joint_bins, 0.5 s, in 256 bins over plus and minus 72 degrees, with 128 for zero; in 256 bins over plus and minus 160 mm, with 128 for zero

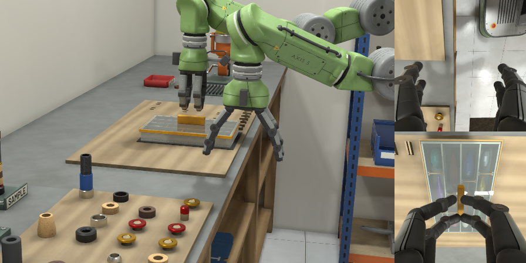R joints -18 23 38 48 126 140 58, 591 -30 888, 1 1 -100, 7 100 1, 5, tips 19 -13 142, 18 8 141, -18 7 140, -18 -7 140. L joints 9 -24 72 65 119 149 104, 452 256 870, 0 0 -100, -99 10 0, 126, tips 18 74 147, 18 -74 147, -18 -74 146, -18 74 147. Torso joints 688. Base. Camera 428 1561 1262, 9 -96 -26, -99 -10 3

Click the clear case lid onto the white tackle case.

138 98 180 120 100 161 90 64 128 112 135 128 152 139 128 152 139 128 103 139 128 128 128 128 128 128 128 255 128 128 128 128 128 128 128 128 128 128 128 128 128 128 128 128
